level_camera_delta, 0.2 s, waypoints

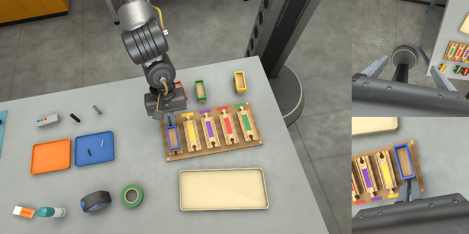R -66 649 267, 5 95 -30, -99 0 -16, 7. L 476 367 307, 0 100 0, -100 0 -7, 110. Camera 687, -7 91 40, 100 8 0

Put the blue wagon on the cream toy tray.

R500490500499501500494 L500500500
